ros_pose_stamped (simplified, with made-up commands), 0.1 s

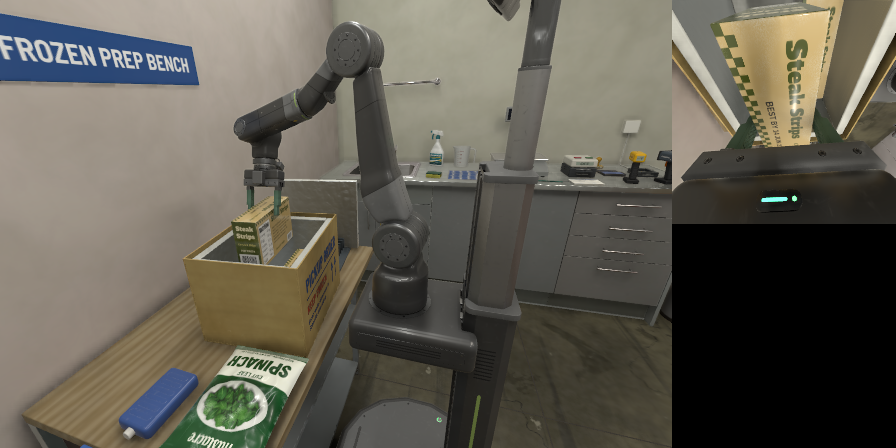R 473 -36 348, -3 34 -94, -100 -9 0, 73. Base. Camera -33 711 650, 32 -87 -38, -94 -33 -5
pose: {position: {x: 0.4733, y: -0.0364, z: 0.3482}, orientation: {x: -0.726, y: 0.665, z: 0.129, w: 0.117}}
gripper: {position: 0.0729}
base: {forward: 0.0000, left: 0.0000, turn_left: 0.000}

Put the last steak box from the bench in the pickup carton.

pose: {position: {x: 0.4743, y: -0.0367, z: 0.2976}, orientation: {x: -0.726, y: 0.665, z: 0.130, w: 0.117}}
gripper: {position: 0.0699}
base: {forward: -0.0001, left: -0.0001, turn_left: 0.000}
